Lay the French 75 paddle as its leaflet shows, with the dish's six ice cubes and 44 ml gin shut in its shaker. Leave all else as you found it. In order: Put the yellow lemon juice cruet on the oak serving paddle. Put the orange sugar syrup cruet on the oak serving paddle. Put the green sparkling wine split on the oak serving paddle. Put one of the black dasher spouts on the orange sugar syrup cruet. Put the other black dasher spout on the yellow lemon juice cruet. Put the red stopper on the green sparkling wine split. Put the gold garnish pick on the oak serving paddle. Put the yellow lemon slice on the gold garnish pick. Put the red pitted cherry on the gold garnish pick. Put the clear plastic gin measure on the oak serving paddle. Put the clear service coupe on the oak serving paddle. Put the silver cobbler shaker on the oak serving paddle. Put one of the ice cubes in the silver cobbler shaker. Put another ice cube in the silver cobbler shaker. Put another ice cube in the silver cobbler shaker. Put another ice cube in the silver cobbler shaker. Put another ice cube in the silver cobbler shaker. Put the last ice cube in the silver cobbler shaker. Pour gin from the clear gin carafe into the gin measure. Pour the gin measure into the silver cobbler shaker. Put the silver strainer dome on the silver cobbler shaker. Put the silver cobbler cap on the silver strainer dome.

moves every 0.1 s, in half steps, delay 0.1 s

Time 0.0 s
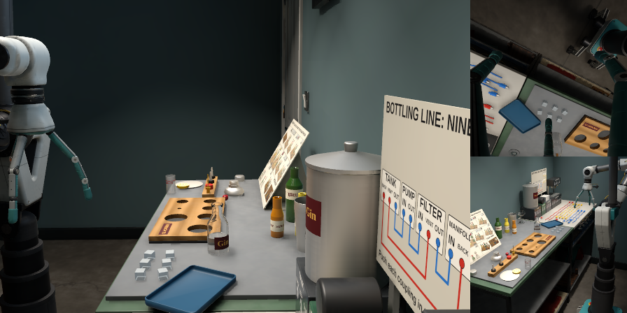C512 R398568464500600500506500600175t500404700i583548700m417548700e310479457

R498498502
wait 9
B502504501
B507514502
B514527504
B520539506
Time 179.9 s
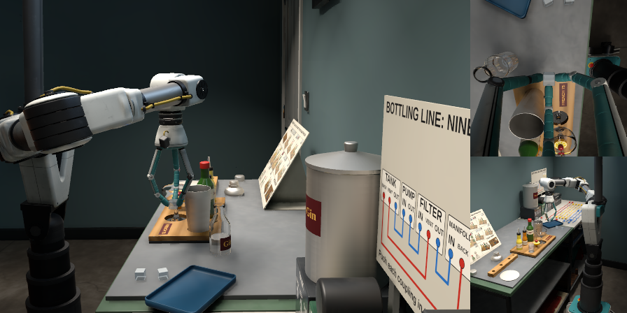C512 R461584527500600500417500555016t500484699i514510699m491505697e424523448

R545448590i492489496
R543470588m502499499
R540494580i492489496
R534514570e540494552
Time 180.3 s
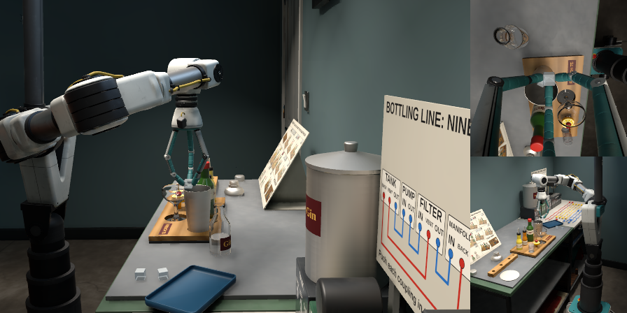C512 R469577542499600499417500555016t500484699i515509699m492505697e436518462

R522532546e526508532
R510540526e514516510
R502532508
R500514502
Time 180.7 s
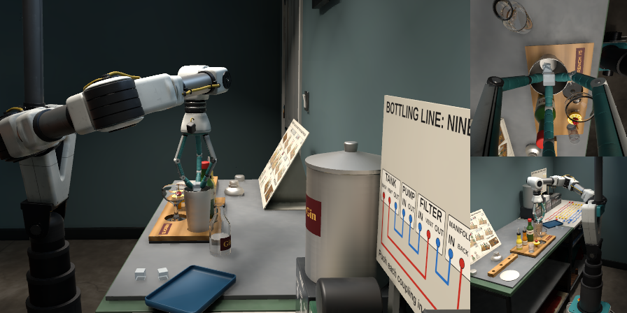C512 R473584548500600500417500555016t500484699i515509699m492505697e439519467

hold
hold
hold
Rt500506499i494492498m501500500
Rt500502499i498497499
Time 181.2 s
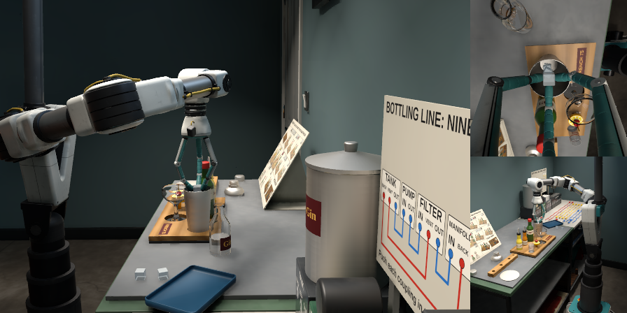C512 R473584548500600500417500555016t500484699i515509699m492505697e439520467

Rt500499500i501500500m499500500
Rt500499500i501500500m499500500
Rt500498500i501501500m498501500
Rt500498500i502501500m497502500
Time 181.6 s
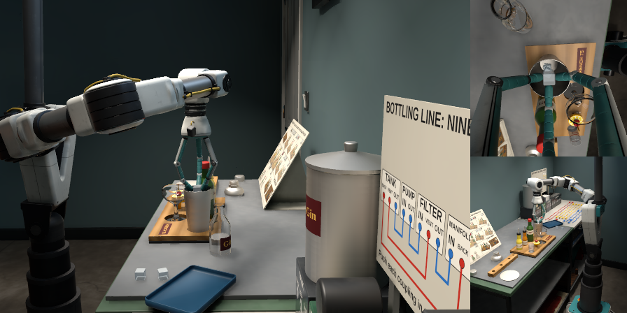C512 R473584548500600500417500555020t500482699i516511700m490506697e439520467

Rt500497500i502501500m497502500
Rt500498500m495503501
Rm495503502
Rm495503502
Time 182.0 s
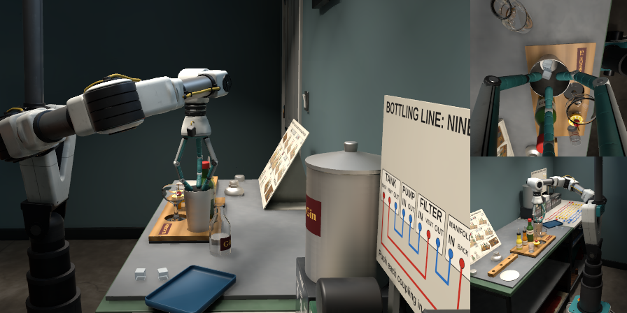C512 R473584548500600500417500555027t500479699i518512700m485509698e439520467

R498494502
R498470502m498501500
R496446498t500497500i503500499m497501500
R490438478500496500500t500496500i503501499m496502500
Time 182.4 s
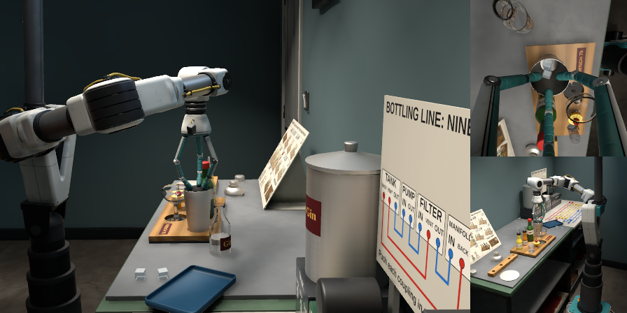C512 R473580548500600500417500555031t500478699i519511700m481511699e439518467

R484448452500494500500i503501500
R478476418500490500500
R473504396500486500500
R471530386500484500500
